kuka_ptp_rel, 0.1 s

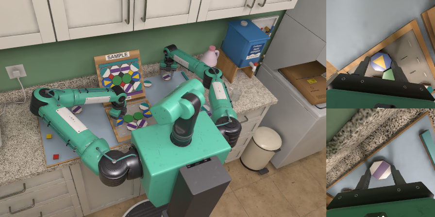R joints 84 27 -93 42 -89 82 -138, 797 -334 30, 0 0 -100, -45 -89 0, 55. L joints 100 29 -115 110 91 -69 124, 520 95 41, 1 0 -100, 71 -70 0, 62. Torso joints 651. Base. Camera -412 373 1207, 59 -35 -73, -41 -91 11

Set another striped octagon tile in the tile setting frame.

R: PTP_REL {A1 0.56, A2 0.41, A3 0.05, A4 0.89, A5 0.03, A6 0.53, A7 0.46}
R: GRIP(46.0)
L: PTP_REL {A1 0.69, A2 0.31, A3 0.47, A4 0.50, A5 0.65, A6 -0.61, A7 0.00}
